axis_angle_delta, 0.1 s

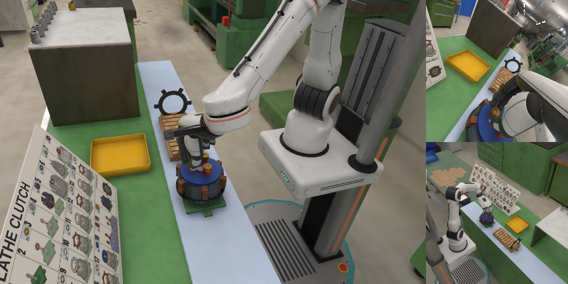R 492 91 972, 3 -7 -100, 6 -100 8, 16, tips 20 50 175, 34 86 178, 9 89 178, -14 57 90, -30 56 81. Base. Camera 642 705 1498, -26 -77 -59, -95 30 4

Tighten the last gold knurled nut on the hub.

position: 0.2 -0.1 -0.1; rotation: -0.01 0.03 -1.00 28.9; gripper: 0.0; thumb: 0.3 0.8 -0.2; index: -0.1 -0.5 -0.1; middle: -0.1 -1.1 -0.4; ring: -0.1 0.1 -0.2; little: 0.0 0.1 -0.2
base: 0.0 0.0 0.0
